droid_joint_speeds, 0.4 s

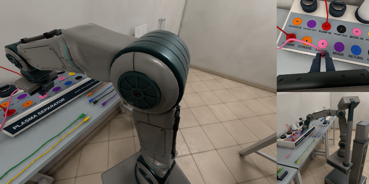R joints -18 2 19 100 -2 43 -4, 489 305 140, 46 32 -83, 63 -77 5, 12. Torso joints 286. Base. Camera -5 110 452, 64 -35 -69, -49 -87 0

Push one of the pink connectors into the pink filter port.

[-0.05, 0.18, 0.00, -0.06, -0.11, -0.28, 0.27, 1.00, 0.000, 0.000, 0.000, 0.000]
